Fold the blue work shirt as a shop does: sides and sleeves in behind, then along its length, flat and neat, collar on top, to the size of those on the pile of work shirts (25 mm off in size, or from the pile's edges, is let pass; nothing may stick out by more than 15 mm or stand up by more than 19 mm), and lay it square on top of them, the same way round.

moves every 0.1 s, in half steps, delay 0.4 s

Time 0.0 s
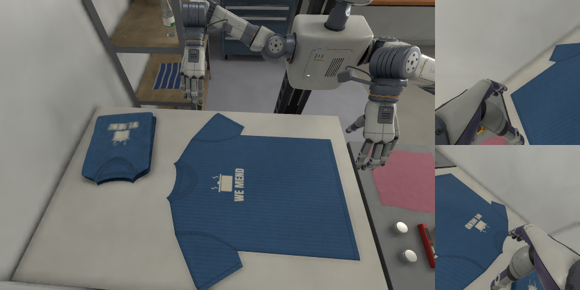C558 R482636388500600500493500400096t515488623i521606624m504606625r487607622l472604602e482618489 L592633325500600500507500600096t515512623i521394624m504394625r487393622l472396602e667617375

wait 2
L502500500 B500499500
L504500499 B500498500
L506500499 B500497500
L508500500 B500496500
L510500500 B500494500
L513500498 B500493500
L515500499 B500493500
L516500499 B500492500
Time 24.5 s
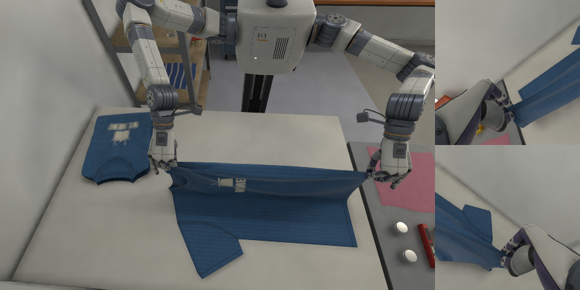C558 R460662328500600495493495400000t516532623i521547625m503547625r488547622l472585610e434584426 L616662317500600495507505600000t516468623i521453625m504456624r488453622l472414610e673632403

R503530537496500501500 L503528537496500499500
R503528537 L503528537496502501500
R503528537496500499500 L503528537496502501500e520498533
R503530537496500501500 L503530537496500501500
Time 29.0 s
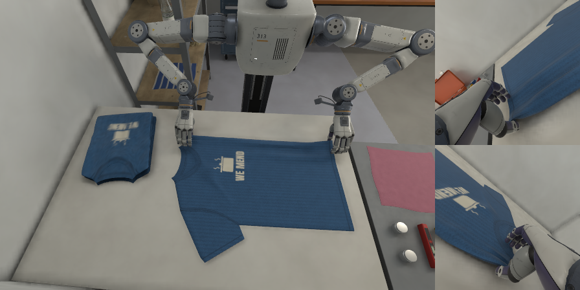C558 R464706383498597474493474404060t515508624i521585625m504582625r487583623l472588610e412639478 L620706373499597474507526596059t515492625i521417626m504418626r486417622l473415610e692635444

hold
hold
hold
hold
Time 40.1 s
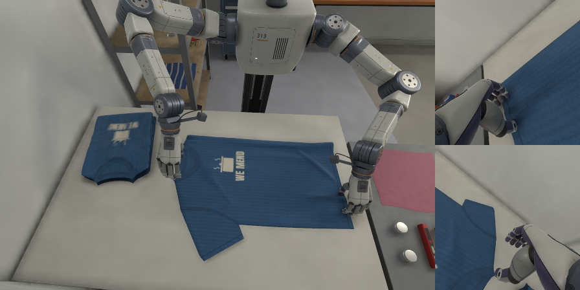C558 R462674333500600500493500400062t515508624i521585625m504585625r488586622l472588609e432588425 L616710312500600499507501600048t516484624i521420625m504422625r488426622l473424609e668651403

R489496502500500502500
R480492506499500504500
R471488511499502506500
R462486515497502505500
R455482519496502507500e487492536
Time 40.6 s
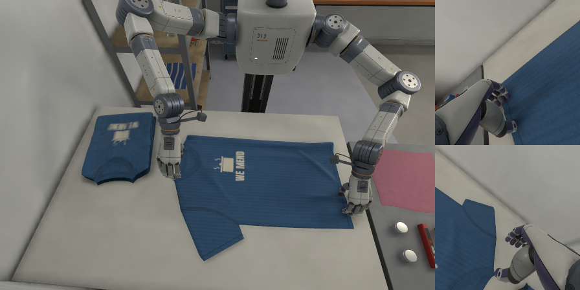C558 R462674333500600500493500400062t515508624i521585625m504585625r488586622l472588609e432588425 L616710312500600499507501600048t515485624i521420625m504422625r488427622l473425609e668651403

R450482525498504508500e486490540
R445480528496504507500e483494545
R443482531496504507500e477500552
R444484536496502507500e476506556
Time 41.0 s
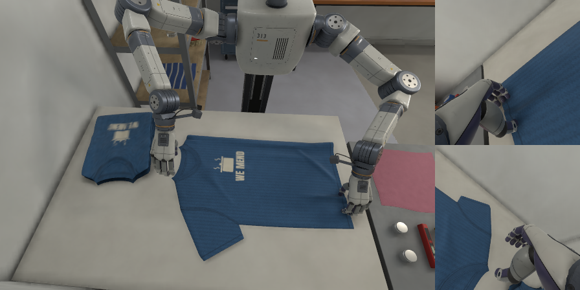C558 R454671336496600498492498400062t515508624i521585625m504585625r488586622l472588609e429587431 L616710312500600499507501600048t515485624i521420625m504422625r488427622l473425609e668651403

R445486540496502507500e475510560
R450490543497502505500e475516560
R456496544499502506500e475522560
R460502545497500504500e475530560
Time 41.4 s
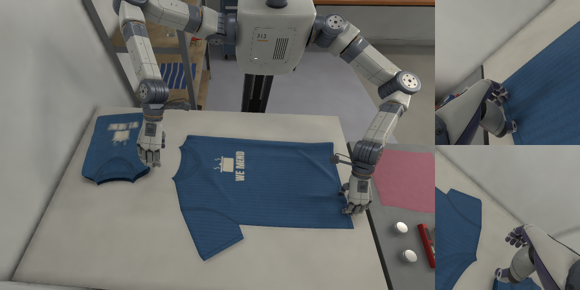C558 R442667342490599496490495401062t515508624i521585625m504585625r488586622l472588609e424587443 L615710312500600499507501600048t515485624i521421625m504422625r488427622l473425609e668651403

R467506542498500502500e478534559
R472512537498500500500e477546554
R477518532496502497500e478556549
R481522525497504495500e482558539
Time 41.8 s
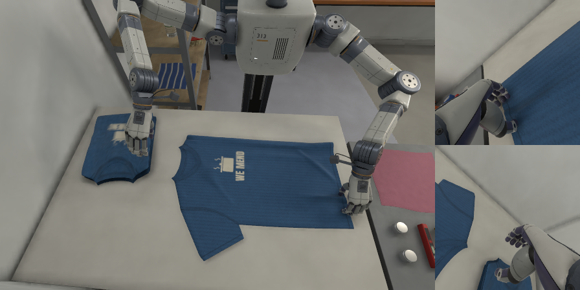C558 R433665351487599493489492401062t515508624i521585625m504585625r488586622l472588609e420590453 L615710312500600499507501600048t515485624i521421625m504422625r488427622l473425609e668651403

R481526514498508491500e482568529
R482532507498510489500e484574519
R488538500500510488500e486578507
R496540491501510486500e490576498
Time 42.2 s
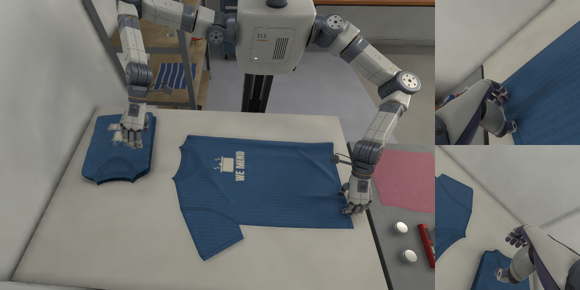C558 R426668360488599490488489401062t515508624i521585625m504585625r488586622l472588609e414604467 L615710312500600499507501600048t515485624i521421625m504422625r488427622l473425609e668651403

R506540481501510484500e493572484
R515540475503508484500e497574473
R527538467505504487500e499570463
R537532459504500489500e503558454
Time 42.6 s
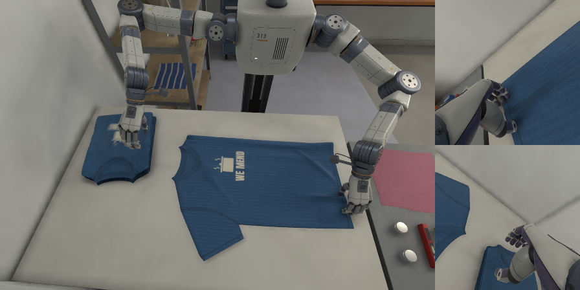C558 R423674361494599490481489402062t515508624i521585625m504585625r488586622l472588609e411616470 L616710312500600499507501600048t515484624i521421625m504422625r488427622l473425609e668651403

R546524452504496493500e507548444
R552518453503494495500e510538443
R557510452505494497500e512530439
R557502450504492499500e515524436
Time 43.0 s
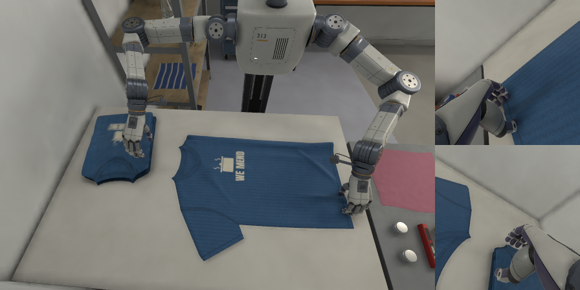C558 R426682356505600492475494403062t515508624i521585625m504585625r488586622l472588609e411631465 L615710312500600499507501600048t515484624i521421625m504422625r488427622l473425609e668651403

R559498451502492500500e517514434
R556494454502492502500e516504440
R553488458503490505500e518500440
R548486463503490505500e517494448
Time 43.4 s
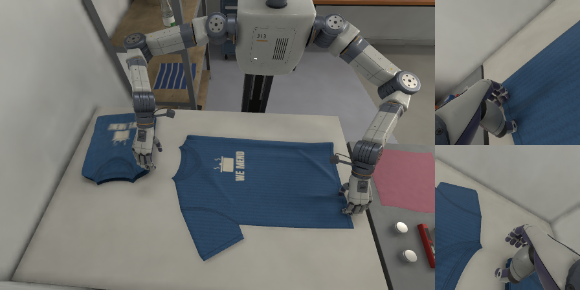C558 R437686347510599495478498402062t515508624i521585625m504585625r488586622l472588609e413640452 L616710312500600499507501600048t515484624i521421625m504422625r488427622l473425609e668651403

R546484466501492506500e515488454
R539482469500494508500e517488455
R532482474501494506500e516490462
R527484477501494506500e512484470
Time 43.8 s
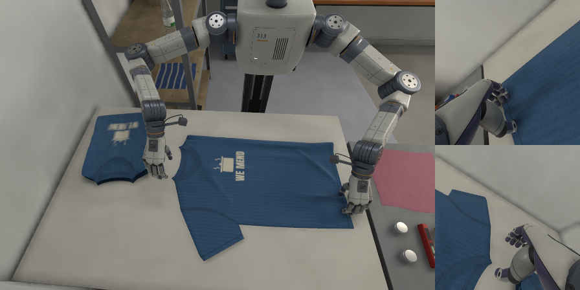C558 R449685337509600498485500401062t515508624i521585625m504585625r488586622l472588609e417642439 L616710312500600499507501600048t515485624i521421625m504422625r488427622l473425609e668651403

R522486482501496506500e511486474
R519488486501498504500e511490478
R514492491499498504500e507494487
R507496493e504496493
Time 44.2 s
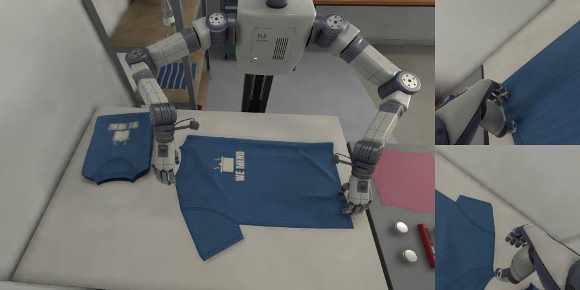C558 R458681330504600500491500400062t515508624i521585625m504585625r488586622l472588609e421638427 L616710312500600499507501600048t515485624i521421625m504422624r488427622l473425609e668651403

hold
hold
hold
R501510496
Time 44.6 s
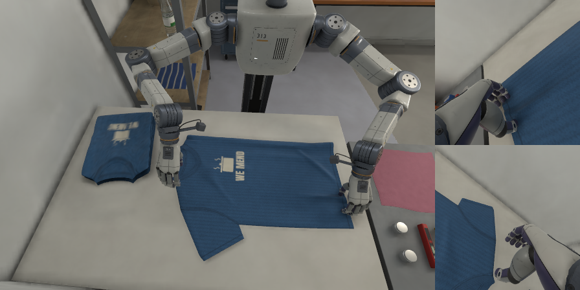C558 R462678327500600500493500400062t515508624i521585625m504585625r488586622l472588609e423637424 L616710312500600499507501600048t515485624i521421625m504422624r488427622l473425609e668651403

R501522494
R500536490
R499546485
R499558484
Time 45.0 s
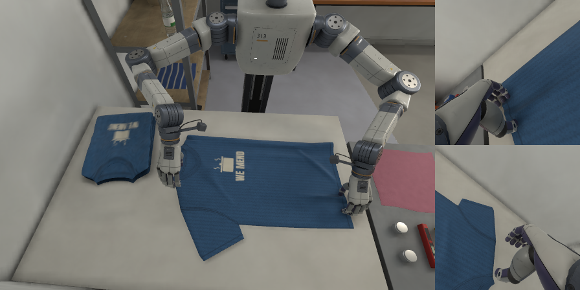C558 R462679327500600500493500400062t515508624i521585625m504585625r488586622l472588609e423637424 L616710312500600499507501600048t515485624i521421625m504422624r488427622l473425609e668651403

R501564486500498500500
R500568490
R500566492500500500500
R501560494
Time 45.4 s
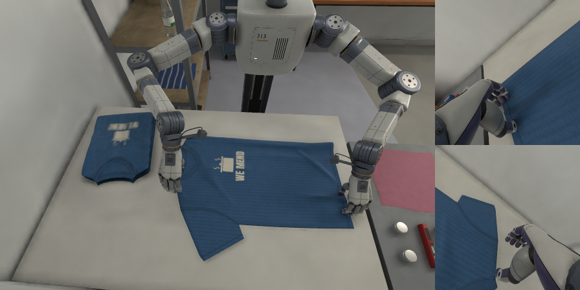C558 R462688324500600500493500400062t515508624i521585625m504585625r488586622l472588609e424641422 L616710312500600499507501600048t515485624i521421625m504422625r488427622l473425609e668651403

R501552496
R500542498e505508497
R500528498
R500514498
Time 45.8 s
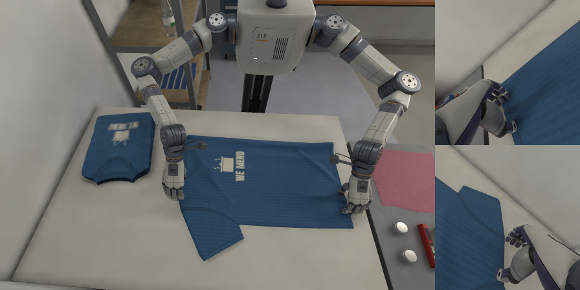C558 R462702323500600500493500400062t515508624i521585625m504585625r488586622l472588609e426646421 L615710312500600499507501600048t515485624i521421625m504422624r488427622l473425609e668651403

hold
hold
hold
hold
